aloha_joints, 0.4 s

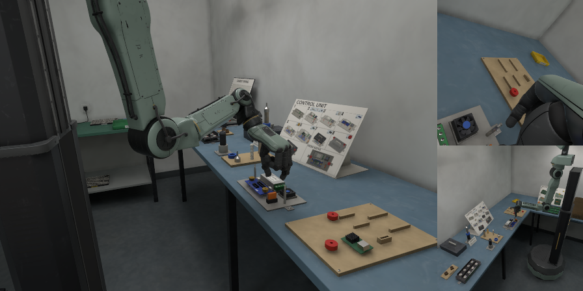R joints -34 2 101 -38 -100 80, 496 130 908, 0 -1 -100, 58 -81 1, 17, tips 20 31 149, 21 82 150, 7 52 90, -13 48 79. Torso joints 783. Base. Camera 121 -662 1255, 22 93 -27, 97 -25 -5
[-0.595, 0.041, 1.767, -0.671, -1.744, 1.399, 0.15, 0.020, 0.031, 0.149, 0.021, 0.082, 0.150, 0.007, 0.052, 0.090, -0.013, 0.048, 0.079, 0.783, 0.000, 0.000, 0.000]

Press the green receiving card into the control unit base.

[-0.308, -0.118, 1.900, -0.567, -1.346, 0.931, 0.15, 0.020, 0.031, 0.149, 0.020, 0.082, 0.150, 0.007, 0.052, 0.090, -0.013, 0.048, 0.079, 0.783, 0.000, 0.000, 0.000]
